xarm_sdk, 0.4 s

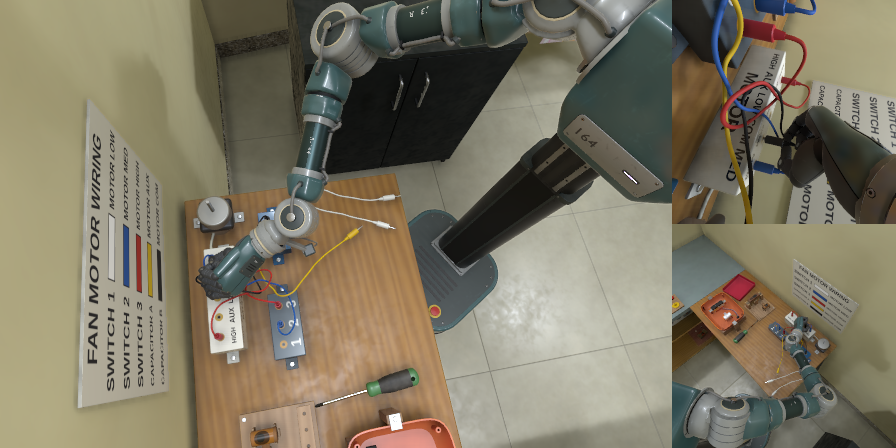R 635 -294 93, 59 -65 -48, 76 64 8, 0, tips 15 41 104, 19 51 106, 7 45 63, -10 42 56, -22 42 51. Base. Camera 578 -34 865, -25 -22 -94, -77 64 6
arm.set_servo_cartesian([634.9, -293.6, 92.6, 170.6, 60.8, 121.9])
arm.set_gripper_position(0)
arm.move_thumb(15.5, 41.4, 103.5)
arm.move_index(19.3, 51.5, 106.4)
arm.move_middle(6.6, 44.7, 62.6)
arm.move_ring(-10.0, 42.2, 56.1)
arm.move_little(-22.0, 42.0, 50.5)
base.move(0.0, 0.0, 0.0)

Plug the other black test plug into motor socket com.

arm.set_servo_cartesian([631.9, -292.0, 75.4, 172.5, 60.7, 123.7])
arm.move_thumb(19.7, 50.9, 98.5)
arm.move_index(22.3, 39.7, 98.8)
arm.move_middle(6.6, 44.7, 62.7)
arm.move_ring(-10.5, 41.7, 56.8)
arm.move_little(-21.6, 42.0, 50.4)
base.move(-0.1, 0.1, 0.0)
